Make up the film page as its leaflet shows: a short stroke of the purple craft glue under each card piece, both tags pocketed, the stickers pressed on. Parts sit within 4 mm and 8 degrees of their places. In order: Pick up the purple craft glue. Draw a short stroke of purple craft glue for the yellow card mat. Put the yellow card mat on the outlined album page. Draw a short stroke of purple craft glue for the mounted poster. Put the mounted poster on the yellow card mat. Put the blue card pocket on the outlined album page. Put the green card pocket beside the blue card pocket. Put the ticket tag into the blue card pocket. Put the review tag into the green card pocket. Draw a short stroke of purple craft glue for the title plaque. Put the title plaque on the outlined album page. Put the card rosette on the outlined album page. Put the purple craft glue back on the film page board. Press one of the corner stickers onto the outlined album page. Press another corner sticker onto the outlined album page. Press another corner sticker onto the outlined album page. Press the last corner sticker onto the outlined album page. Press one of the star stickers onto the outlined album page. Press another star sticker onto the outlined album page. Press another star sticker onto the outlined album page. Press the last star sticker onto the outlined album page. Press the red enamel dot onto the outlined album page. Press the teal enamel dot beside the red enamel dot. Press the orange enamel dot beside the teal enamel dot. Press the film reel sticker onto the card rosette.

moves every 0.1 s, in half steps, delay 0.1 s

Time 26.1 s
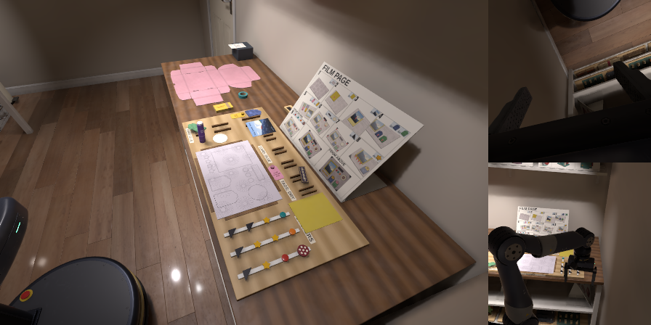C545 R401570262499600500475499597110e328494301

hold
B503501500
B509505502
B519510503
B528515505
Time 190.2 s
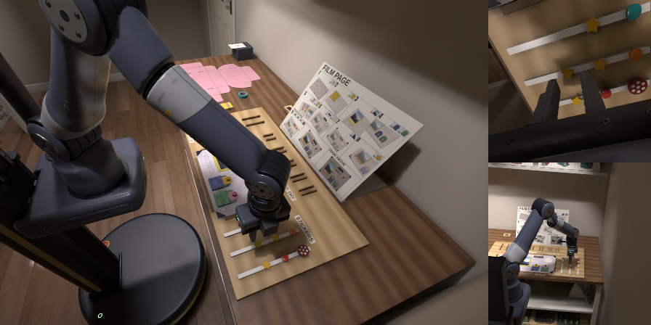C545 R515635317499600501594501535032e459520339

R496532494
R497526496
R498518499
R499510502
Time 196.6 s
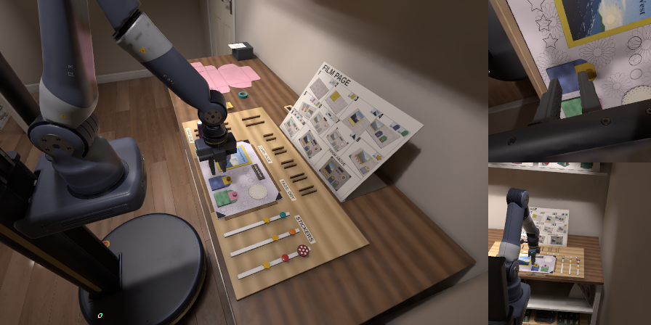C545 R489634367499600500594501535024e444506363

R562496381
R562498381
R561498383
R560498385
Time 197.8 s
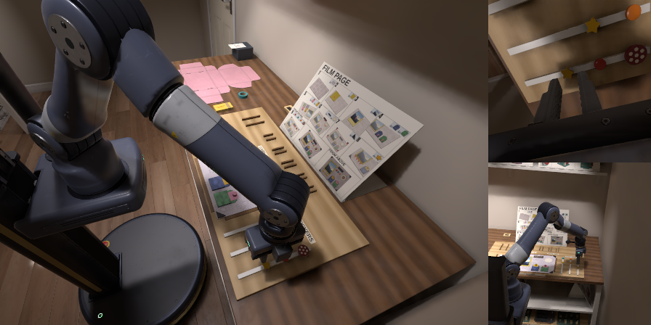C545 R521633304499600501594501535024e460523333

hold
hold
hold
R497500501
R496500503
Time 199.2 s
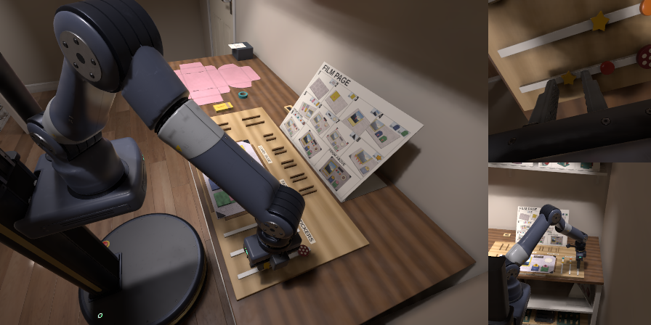C545 R520641303499600501594501535032e463527331

hold
hold
hold
R499500502501500498483
hold
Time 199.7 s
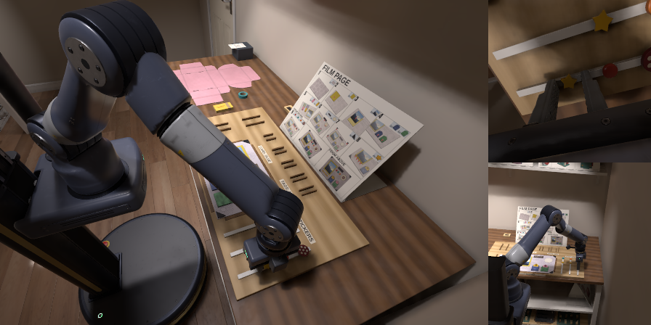C545 R520643303499600501594501535031e463528331

R498498499
hold
hold
hold
hold
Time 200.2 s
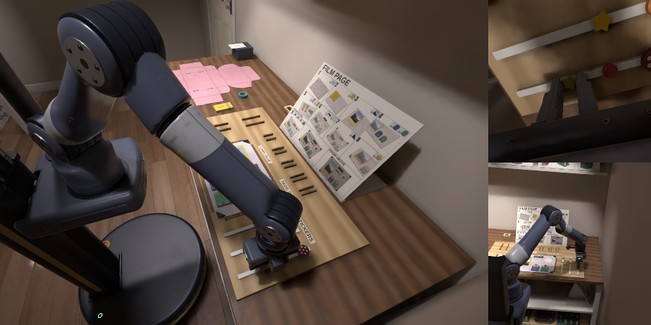C545 R520643303500600501594500535019e463528331

hold
R499474502
R496452509
R477450540
R462464573
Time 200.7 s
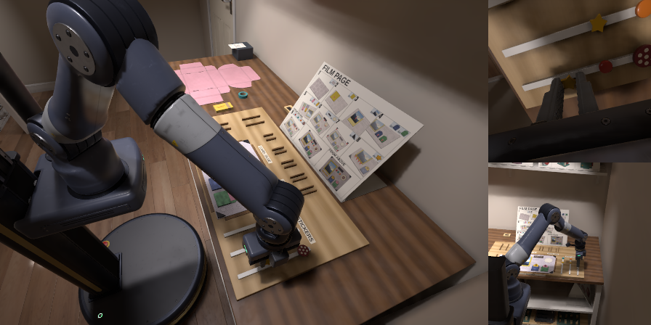C545 R518635307500600501594500535019e459522334

R451480596
R444492606
R443498608
R443500608
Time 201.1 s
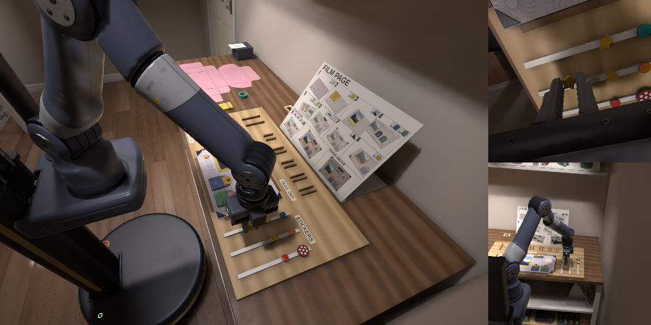C545 R507633329500600500594500535019e452512346

R444500606
R443500608
R443500608
R443500608
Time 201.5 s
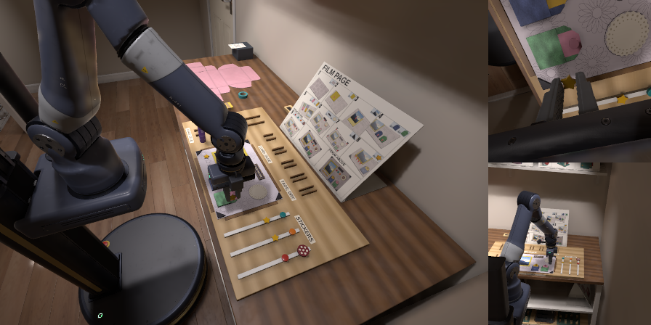C545 R495633353500600500594500535019e445506358

R443500608
R444500606
R443500608
R444500606
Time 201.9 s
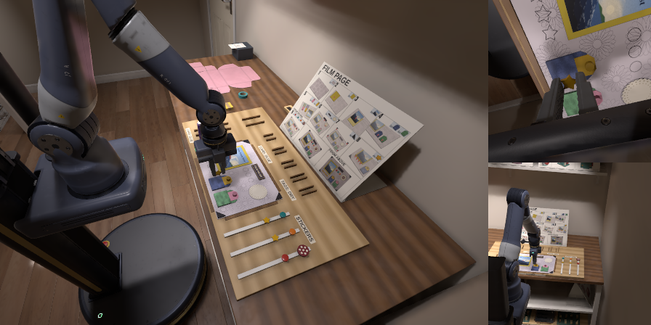C545 R483633376500600499594500535019e438503369

R449508600
R458516584
R474530550
R492538518
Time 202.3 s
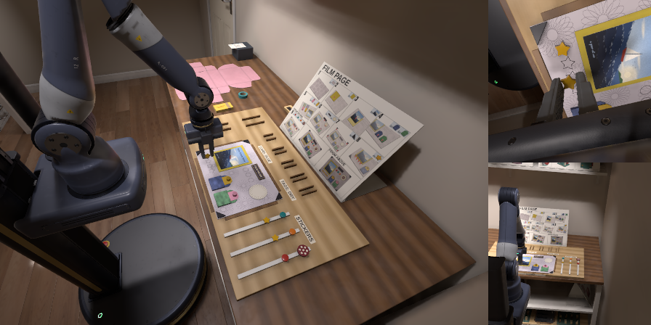C545 R474638394500600500594500535019e437504378

R499528502
hold
hold
hold
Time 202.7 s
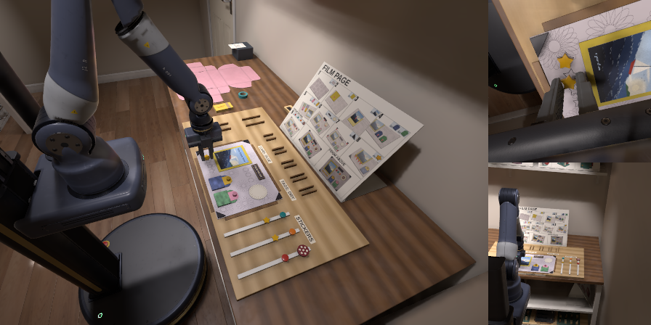C545 R474641394500600500594500535019e440506380

hold
hold
R501500498
R502500496
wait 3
R499508502
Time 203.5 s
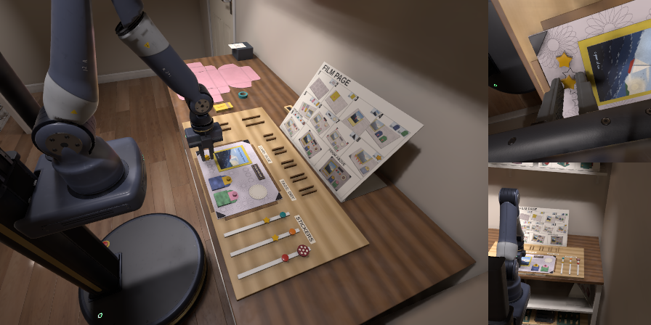C545 R474641394500600500594500535019e440506380

R499518502
R499518502
R500514500
hold
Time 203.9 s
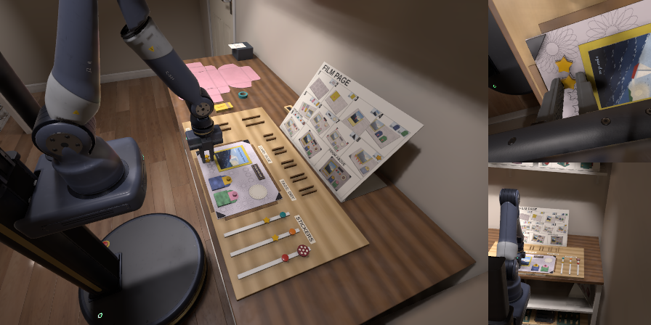C545 R474644395499600500594500535019e444508381

hold
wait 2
R498502499500500500510
R498502499500500500505
hold
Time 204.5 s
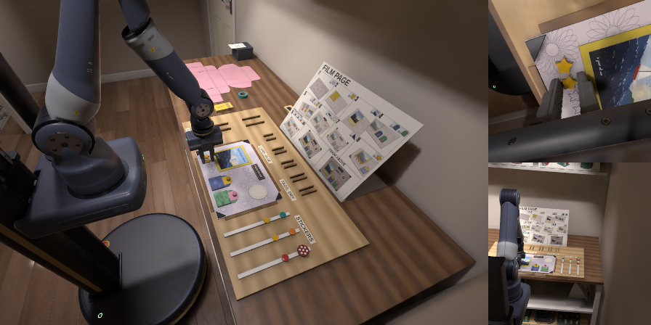C545 R474645395499600500594501535024e444508382

R501500498
R501498498
R501496498
R502480496
R503458493
R522452473
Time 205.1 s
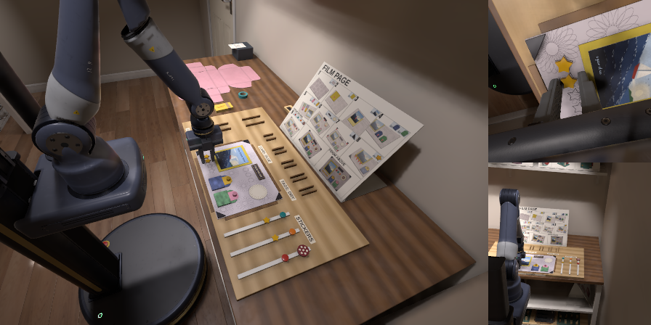C545 R475642394499600500594501535024e440505379

R550464440
R571480414
R581490401
R581494401
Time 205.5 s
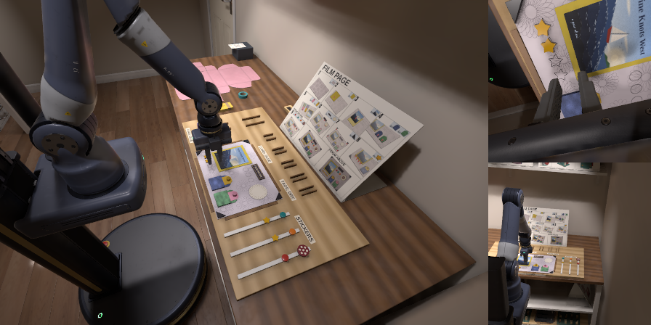C545 R486635380499600501594500535024e443505369

R581496401
R581496401
R584496400
R581496401
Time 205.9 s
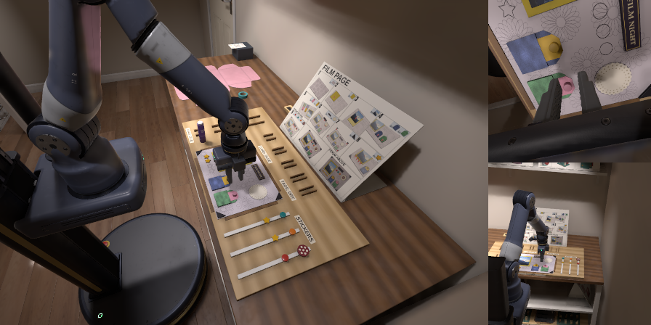C545 R504633358499600501594500535024e452511359

R581498403
R571498414
R555498435498500499500
R532498460
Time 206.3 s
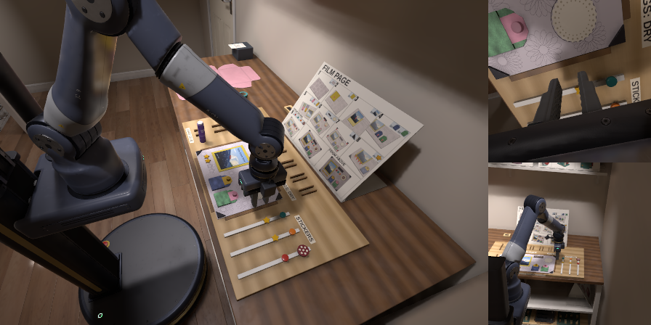C545 R520633339499600501594500535024e460518350

R511498485
R502498496
hold
hold
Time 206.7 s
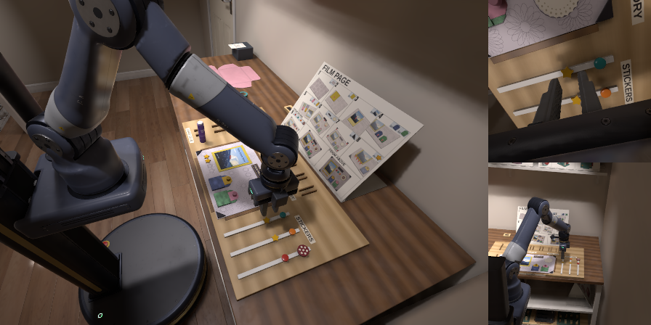C545 R523633335499600500594500535024e461519349

hold
hold
R496498503
hold
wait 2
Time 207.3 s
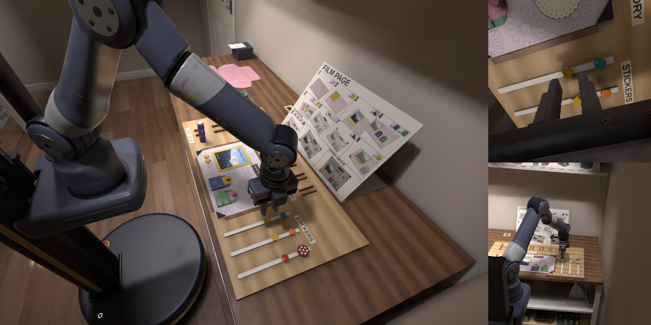C545 R523633336499600500594500535024e460519349

R497516496500500500508
R497532492
R497538492
R496534494
R497526496
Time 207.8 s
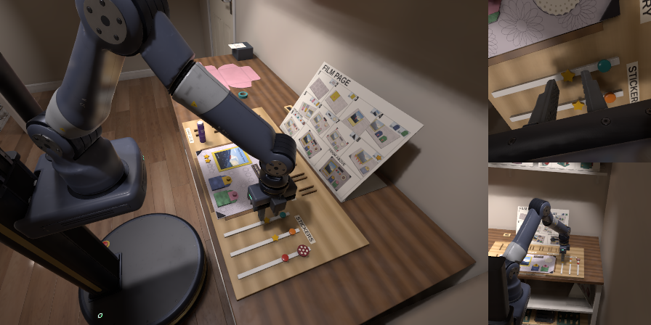C545 R522639334499600500594501535032e464522348

R498518499
R499508502
hold
hold
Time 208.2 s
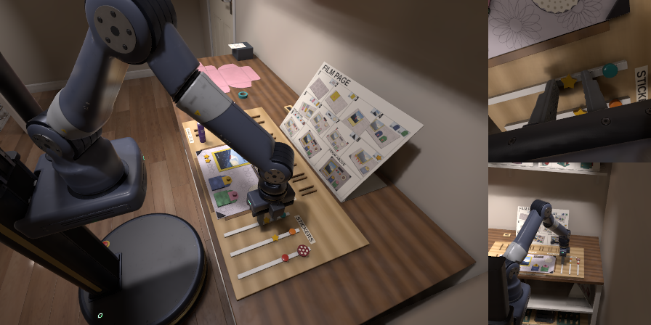C545 R522643334499600500594501535032e465524347

hold
R498500499500498500483
hold
hold
hold
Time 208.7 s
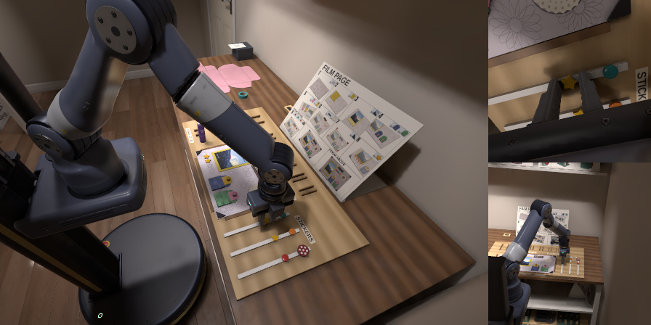C545 R522643334499600500593501536019e465524347

hold
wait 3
R499474502
R495452506
R473450529
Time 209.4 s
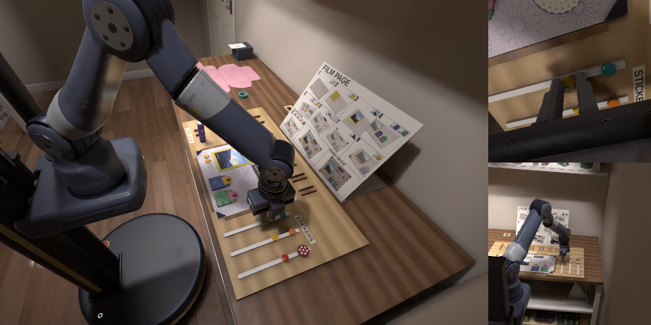C545 R522638335499600500593500536018e462521348

R448464555
R431478576
R424492586
R423500590
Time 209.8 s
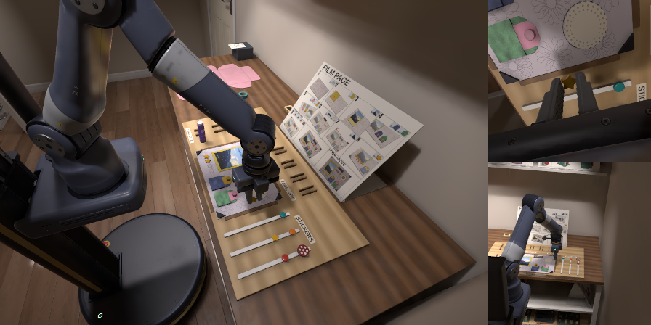C545 R507633352499600500593501536019e453512356

R421500589
R422500587
R423500585
R424500588
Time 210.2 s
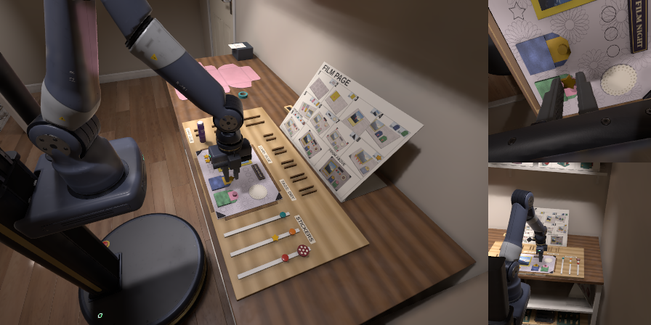C545 R492633369500600499593501536019e444506366

R424502588502502501500
R430510580
R441518565
R464530539
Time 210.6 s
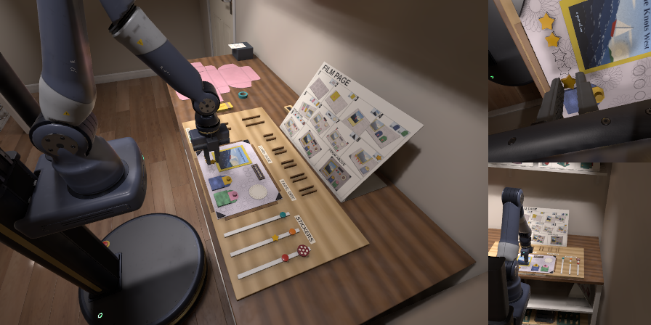C545 R478635387500600499594501535019e438503375

R487538514
R499526502
R501508498
hold
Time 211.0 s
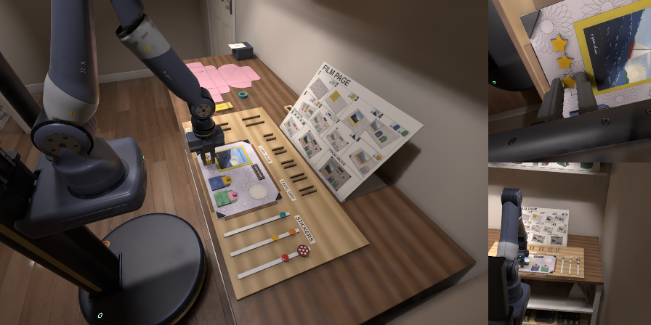C545 R476641389499600500594501535018e442506377

hold
hold
hold
R501500498
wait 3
R501508498
R501518498
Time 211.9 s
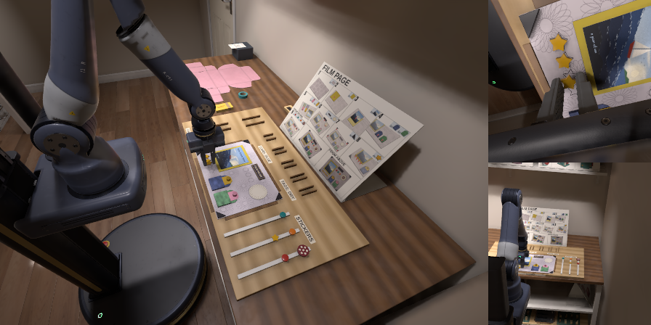C545 R476642389499600500594501535019e443506377

R500518500
R500512500
R498506499
hold
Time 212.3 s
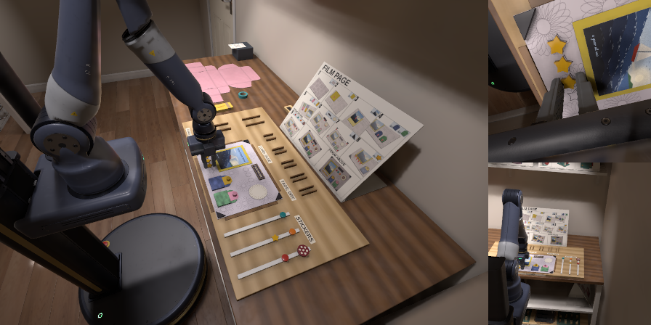C545 R476644389499600500594501535019e445508378

hold
R499504497500500500510
R499504497500500500505
hold
hold
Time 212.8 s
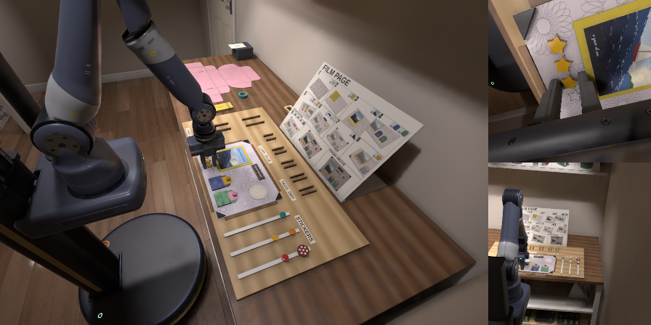C545 R476645389499600500594501535024e445508378

R500500500
R500498500
R501482498
R503460495
R516452475
R541462444
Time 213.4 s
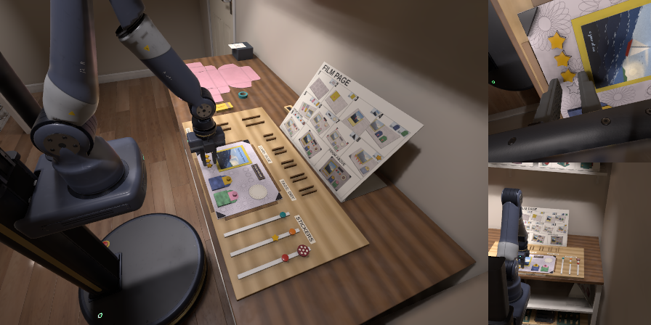C545 R478638386499600500594500535024e440505375

R564476420
R572488408
R573496404
R573498404
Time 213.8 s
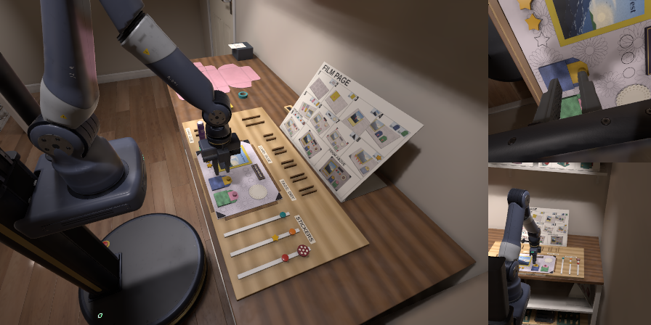C545 R493634368499600501594501535024e445506365

R576496403
R576496403
R575498405
R575498405
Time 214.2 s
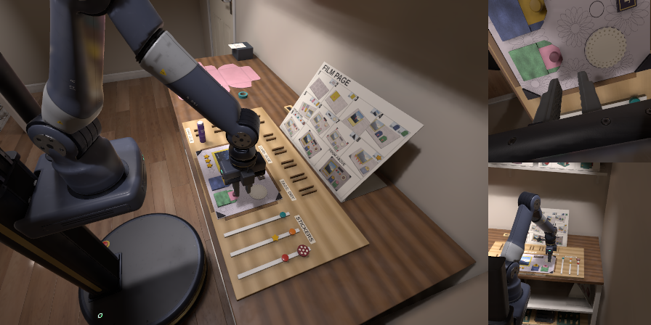C545 R509634347499600501594501535024e453512354

R574496404
R572496408
R562496419
R546498440
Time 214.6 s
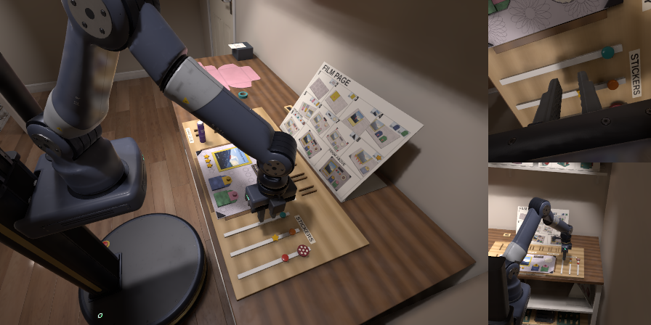C545 R524633327499600501594501535024e461521344

R528498464
hold
R501498498
hold
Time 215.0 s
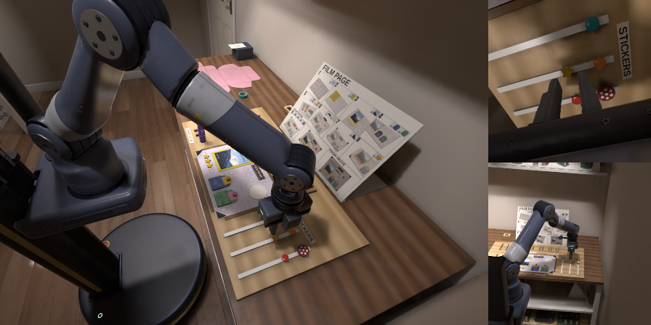C545 R528633322499600501594501535024e463524342

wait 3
R497498501
hold
hold
R496516498500500500508
R496532494
